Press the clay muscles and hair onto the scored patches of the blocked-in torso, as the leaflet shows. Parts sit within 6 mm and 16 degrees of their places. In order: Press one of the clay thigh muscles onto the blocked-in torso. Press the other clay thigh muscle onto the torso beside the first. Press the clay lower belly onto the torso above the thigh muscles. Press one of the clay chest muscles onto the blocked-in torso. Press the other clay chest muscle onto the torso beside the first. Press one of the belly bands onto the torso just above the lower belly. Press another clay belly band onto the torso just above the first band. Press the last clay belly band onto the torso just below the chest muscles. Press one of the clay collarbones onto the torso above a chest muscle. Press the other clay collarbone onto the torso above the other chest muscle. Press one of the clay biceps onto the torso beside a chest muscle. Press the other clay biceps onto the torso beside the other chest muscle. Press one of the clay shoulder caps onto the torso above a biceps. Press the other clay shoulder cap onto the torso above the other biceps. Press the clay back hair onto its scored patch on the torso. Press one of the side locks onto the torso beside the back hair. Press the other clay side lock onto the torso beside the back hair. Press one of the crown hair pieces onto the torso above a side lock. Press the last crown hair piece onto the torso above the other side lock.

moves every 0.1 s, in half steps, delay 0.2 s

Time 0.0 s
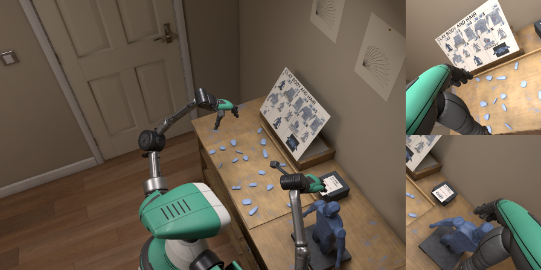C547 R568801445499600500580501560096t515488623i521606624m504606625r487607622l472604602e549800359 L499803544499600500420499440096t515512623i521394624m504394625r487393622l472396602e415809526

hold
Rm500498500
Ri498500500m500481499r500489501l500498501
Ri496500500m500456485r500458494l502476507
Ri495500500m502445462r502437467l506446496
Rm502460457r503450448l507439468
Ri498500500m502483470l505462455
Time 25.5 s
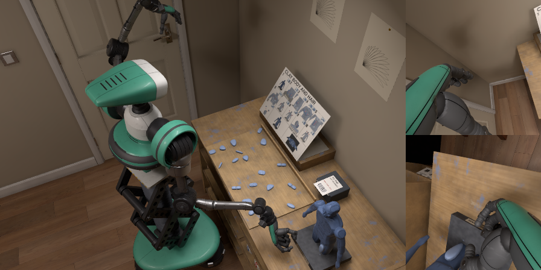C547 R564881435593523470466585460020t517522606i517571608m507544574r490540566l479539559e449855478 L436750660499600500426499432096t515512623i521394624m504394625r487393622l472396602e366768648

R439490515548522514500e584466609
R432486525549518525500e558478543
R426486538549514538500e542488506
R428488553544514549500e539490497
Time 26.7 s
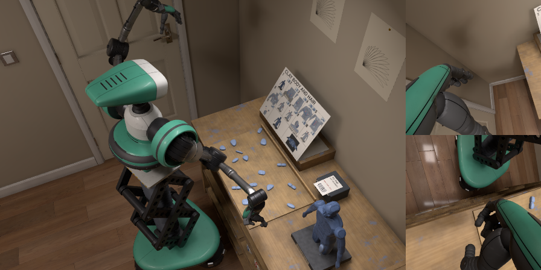C547 R528878456548586481427551546020t517522606i517571608m507544574r490540566l479539559e482843523 L436750661499600500426499433096t515512623i521394624m504394625r487393622l472396602e366768648

hold
hold
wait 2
R501498498
hold
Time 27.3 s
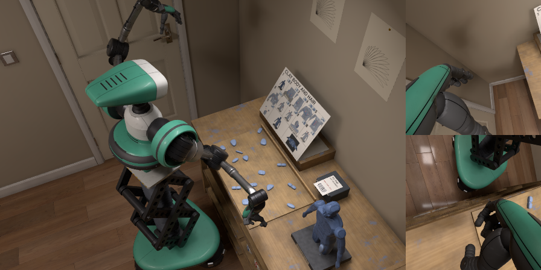C547 R528878456547586481427550546020t517522606i517571608m507544574r490540566l479539559e484841525 L436750660499600500426499433096t515512623i521394624m504394625r487393622l472396602e366768648

hold
R500500500502500501500
B498499506
B495496520
B490493537
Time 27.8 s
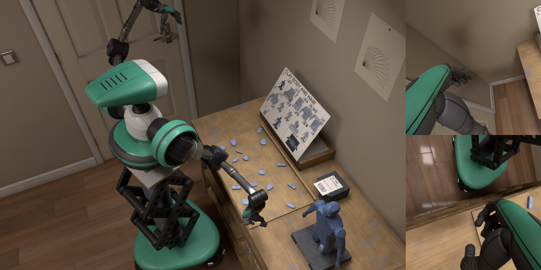C547 R528878456546587481426550546020t517522606i517571608m507544574r490540566l479539559e484841524 L436750660499600500426499433096t515512623i521394624m504394625r487393622l472396602e366768648

B486490552
B483488563
B482487569
B482487568
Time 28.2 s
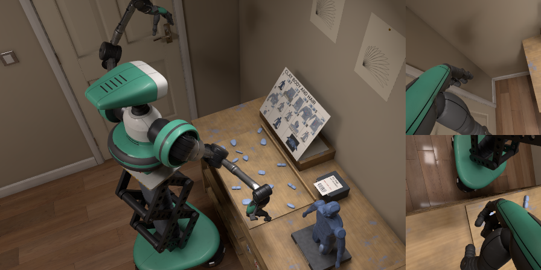C547 R534878464548587486422549539020t517522606i517571608m507544574r490540566l479539559e484841527 L423750659499600500433499426096t515512623i521394624m504394625r487393622l472396602e354768639

B483488563
B486490552
B490493537
B495496519
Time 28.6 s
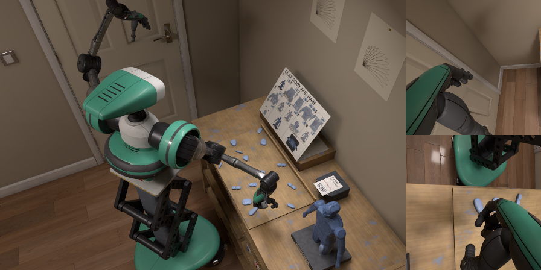C547 R543878480550587495416549524020t517522606i517571608m507544574r490540566l479539559e482841533 L397750650499600500448499415096t515512623i521394624m504394625r487393622l472396602e334768618

hold
hold
R501498502
hold
